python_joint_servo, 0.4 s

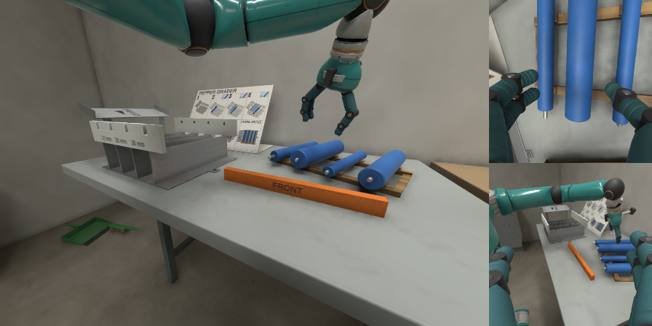R joints 37 41 50 139 124 -82 73, 329 -207 1064, 26 96 -7, 97 -26 4, 126, tips 0 -75 146, 12 74 147, -12 74 147. L joints 114 47 -67 85 64 -98 130, 656 133 894, 39 24 -89, -27 -90 -36, 75, tips 0 49 146, 12 -44 147, -12 -44 147. Torso joints 353. Base. Head 34 17. Camera 168 53 919, 79 54 -30, 56 -83 0
right.servo_j([0.645, 0.715, 0.879, 2.426, 2.172, -1.430, 1.277])
right.gripper.move(0.126)
right.move_thumb(0.000, -0.075, 0.146)
right.move_index(0.012, 0.074, 0.147)
right.move_middle(-0.012, 0.074, 0.147)
left.servo_j([1.987, 0.823, -1.175, 1.480, 1.115, -1.706, 2.263])
left.gripper.move(0.075)
left.move_thumb(0.000, 0.049, 0.146)
left.move_index(0.012, -0.044, 0.147)
left.move_middle(-0.012, -0.044, 0.147)
torso.move(0.353)
base.move(0.000, 0.000, 0.000)
head.move(0.598, 0.305)

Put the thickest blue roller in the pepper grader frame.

left.servo_j([2.023, 0.666, -1.223, 1.248, 1.076, -1.721, 2.220])
left.gripper.move(0.057)
left.move_thumb(0.000, 0.043, 0.146)
left.move_index(0.012, -0.041, 0.147)
left.move_middle(-0.012, -0.041, 0.147)
